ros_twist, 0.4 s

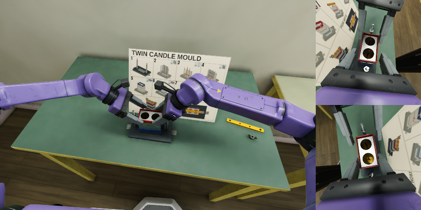R 452 23 979, 5 54 -84, 100 -9 -1, 54. L 458 91 980, -7 -75 -66, -100 9 0, 69. Base. Camera 124 4 1495, 59 4 -80, 6 -100 0

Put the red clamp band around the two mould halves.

right_twist: {linear: {x: 0.000, y: 0.000, z: 0.000}, angular: {x: 0.00, y: 0.00, z: 0.00}}
right_gripper: {position: 0.044}
left_twist: {linear: {x: 0.000, y: 0.000, z: 0.002}, angular: {x: 0.00, y: 0.00, z: 0.00}}
left_gripper: {position: 0.044}
cmd_vel: {linear: {x: 0.000, y: 0.000}, angular: {z: 0.000}}
